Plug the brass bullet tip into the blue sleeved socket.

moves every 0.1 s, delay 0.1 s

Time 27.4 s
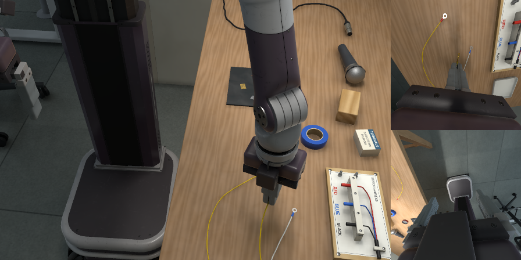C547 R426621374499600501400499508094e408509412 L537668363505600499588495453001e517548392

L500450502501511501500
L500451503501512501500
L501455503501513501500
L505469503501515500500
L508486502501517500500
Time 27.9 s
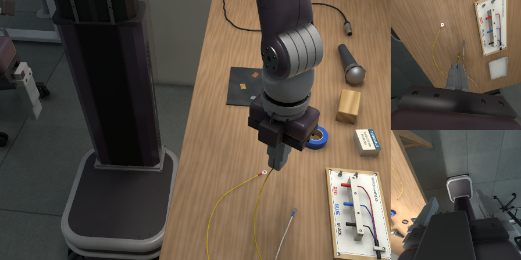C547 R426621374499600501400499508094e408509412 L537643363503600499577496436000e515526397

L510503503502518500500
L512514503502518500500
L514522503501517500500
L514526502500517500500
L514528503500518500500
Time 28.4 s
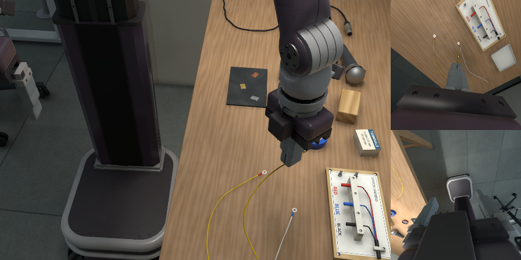C547 R426621373500600501400499508094e408509412 L543645364503600500552499415000e519530398

L515529503500518499500
L515529503500517499500
L515529503500517499500
L515529503500518499500
L515530503500518499500
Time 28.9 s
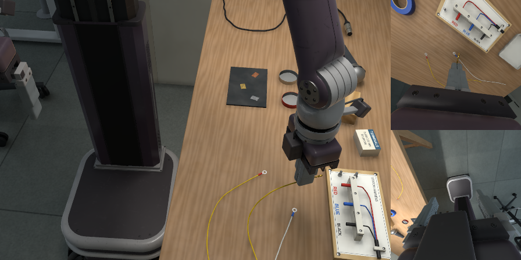C547 R426621374500600501400500508094e408509412 L552661365502600500522500403000e525546397

L515529503500517499500
L515528503500517499500
L513523503499514499500
L509517502499510499500
L505508501499506499500
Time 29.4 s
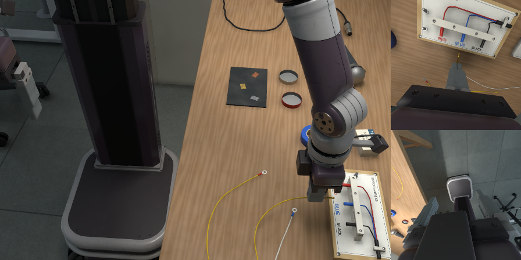C547 R426621374500600501400499508094e408509412 L559677366502600500491500400000e529564399

L501502501
hold
hold
hold
L503499501
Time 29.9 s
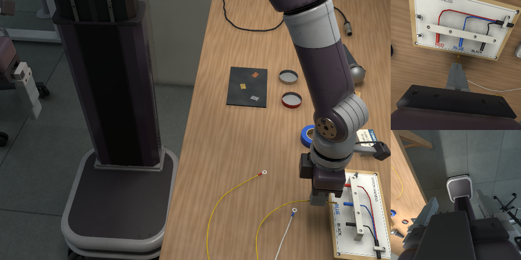C547 R426621374500600501400499508094e408509412 L561679366503600499486500401000e530568400

L506499501
L506499501
L504499501
L504499500
L503498500
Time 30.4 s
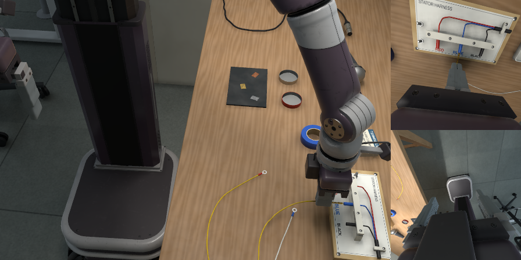C547 R426621374500600501400499508094e408509412 L564680366503600499486500401000e531569401

L504497501
L506497500
L508497500
L510497500500500499500
L511497500
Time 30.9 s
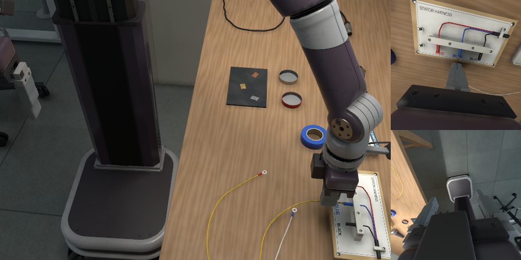C547 R425621374500600501400500508094e408509412 L566679366502600500486500401000e531572402

L513497499
L514497498
R501499501 L515497497
R502499501 L516497498
R503499501
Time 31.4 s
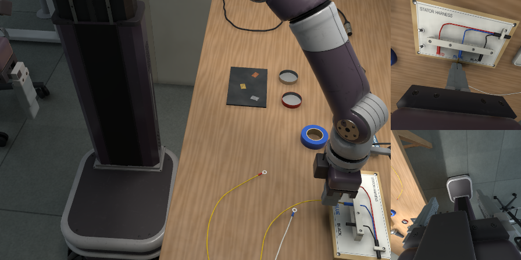C547 R425621374500600501400500508094e408509412 L566679366499600501486501401000e532575403

hold
hold
L510497498
L504497497
L502497498
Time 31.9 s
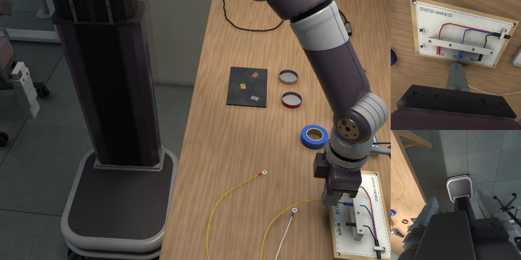C547 R425621374500600501400500508094e408509412 L566679366500600500486500401000e532575403

L502497499
R499500501 L506497499
L510497499
R499499501 L512497498
L515496498
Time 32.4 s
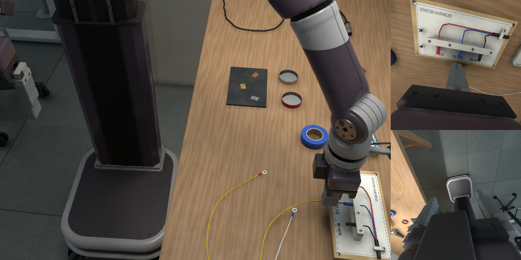C547 R425622374500600501400500508094e408509412 L566679366501600500486501401000e532573402

hold
L512497498
R501499502
hold
L510497498
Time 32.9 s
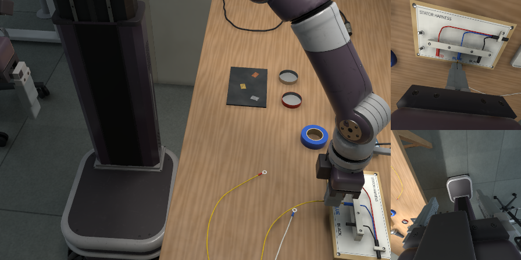C547 R425621374500600501400500508094e408509412 L568679366500600500486500401000e532576403

L507497499
L503498499
L500498500
L498499501
R500500501 L497499501
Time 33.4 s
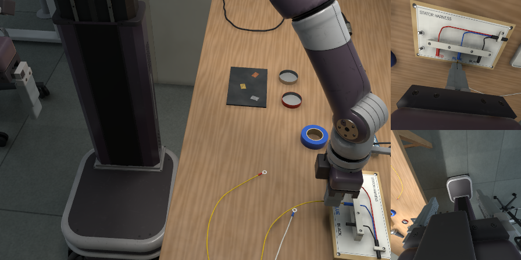C547 R426621374499600501400499508094e408509412 L568679366502600500486500401000e532573402

L496499501
R498499501
hold
hold
hold
L499498501500500500530
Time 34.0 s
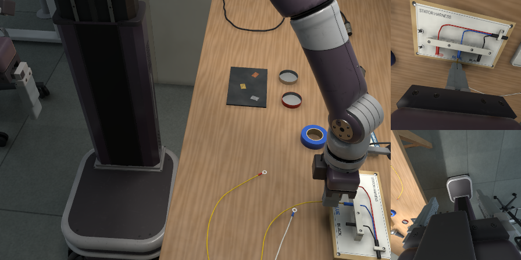C547 R426621374500600501400499508094e408509412 L567679366503600499486500401000e531572402

hold
hold
hold
L499497501
R499499501 L499491502
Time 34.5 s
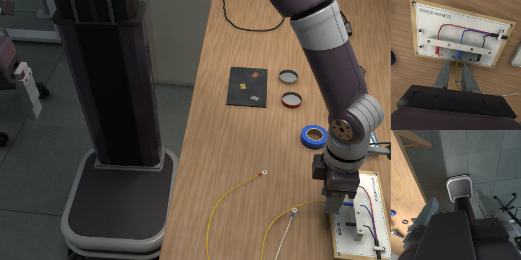C547 R426621374500600501400499508094e408509412 L567679365503600500486500401030e531572402

L497483503
L492474508
L485469514
L478469522
L474471526
